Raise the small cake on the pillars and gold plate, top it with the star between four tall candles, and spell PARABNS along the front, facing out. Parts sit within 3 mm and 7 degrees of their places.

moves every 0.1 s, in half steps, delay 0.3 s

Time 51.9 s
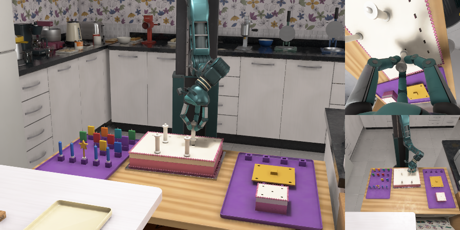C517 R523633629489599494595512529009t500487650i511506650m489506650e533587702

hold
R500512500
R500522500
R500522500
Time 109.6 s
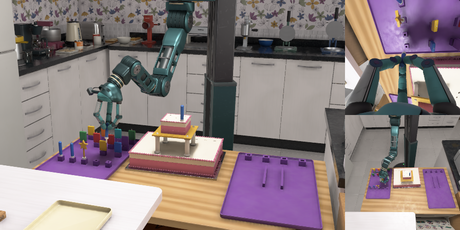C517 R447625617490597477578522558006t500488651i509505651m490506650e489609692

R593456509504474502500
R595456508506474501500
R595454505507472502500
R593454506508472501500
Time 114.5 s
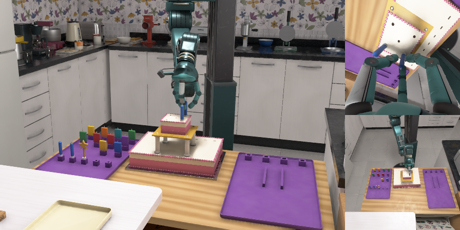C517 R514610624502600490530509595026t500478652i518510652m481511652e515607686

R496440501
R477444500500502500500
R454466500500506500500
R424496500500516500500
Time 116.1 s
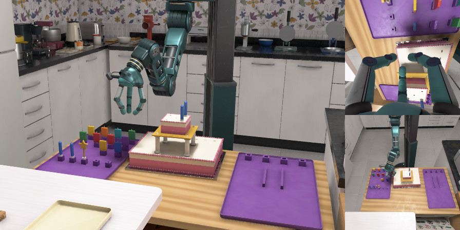C517 R457617624493599487582513555030t500476652i520512653m480512652e491606688

R403536502492538503500
R403538502492538503500
R403538499493536500500
R406540499493534500500
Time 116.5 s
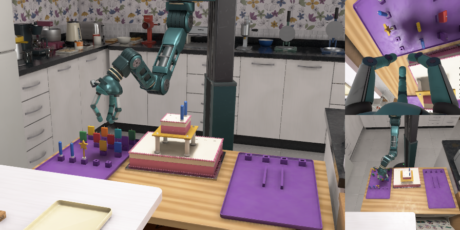C517 R436625623488598485594516529030t500476652i520512653m480512652e484604689

R409542500493532500500
R424544500494522502500
R447544500497512502500
R472536499
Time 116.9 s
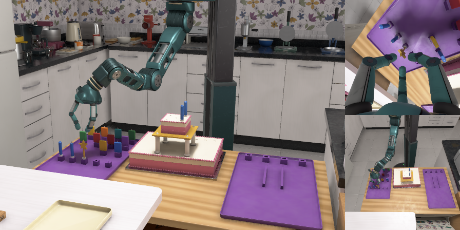C517 R415635623485598484599516503030t500476652i520512653m480512652e475598687

R487522500498502501500
R497512500
hold
hold
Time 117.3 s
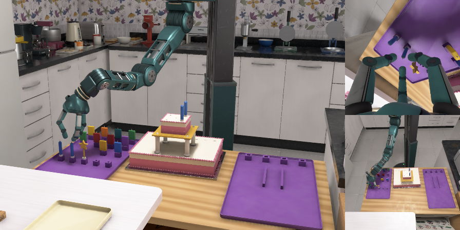C517 R407642623483597484599517497030t500476652i520512653m480512652e471594686

R500500500
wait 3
R500522497t500505500i495497500m504498500
R499540496500498500500t500511500i491495500m509495500
R500538497t500504498i494497497m505497498
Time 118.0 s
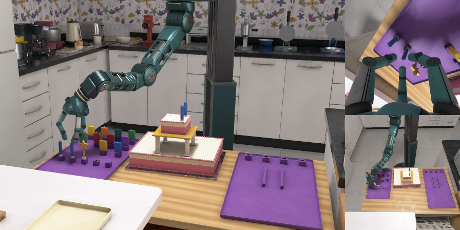C517 R407643623483597483599517497030t500476652i520512653m480512652e471594687

R499522498t500514493i481489489m519489490
R500510500t500503501i497499501m502499501
Rt500496502i504502502m496502502
Rt500508495i489493492m512493492
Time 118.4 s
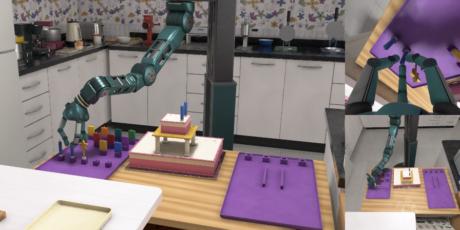C517 R407650623483597483599517498014t500484651i512507651m487508651e471594686

Rt500521486i474485478m527484478
Rt500529481i466480470m535480470
R500496500t500529481m534480470
R500480500
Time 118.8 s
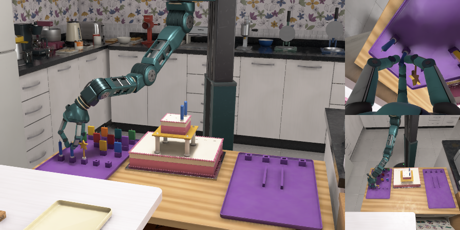C517 R407650623483597483599517498009t500486651i510506650m489506650e471594686

R500460500
R503434498500496500500
R512416499500492500500
R529406498502484499500
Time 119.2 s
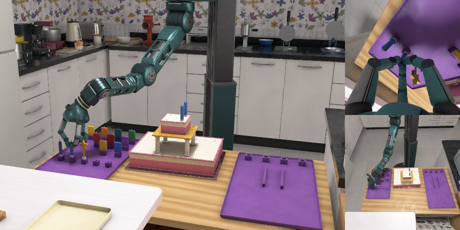C517 R407648623483597483599517498005t500487650i508504649m491505650e471594686

R548408496504478499500
R564414494506472498500
R578428490506470498500
R588442490503470498500
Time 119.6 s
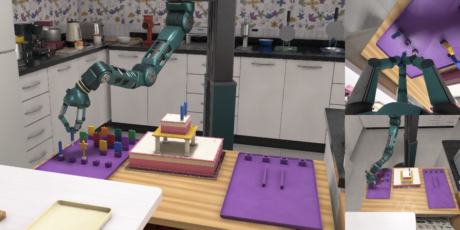C517 R411629622485597482598517507005t500487650i508504649m491505650e473595686

R597454488503468498500
R600464489503468498500
R604472488503470498500
R605476489503470498500
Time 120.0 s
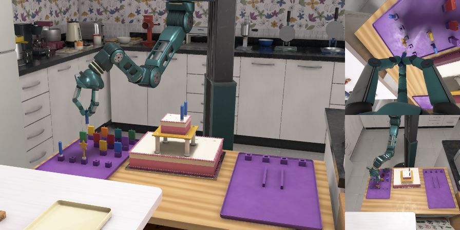C517 R429615620489598482595516528005t500487650i508504649m491505650e479597684

R606476487503468498500
R606478487503468498500
R604478488503470498500
R605478489500470497500
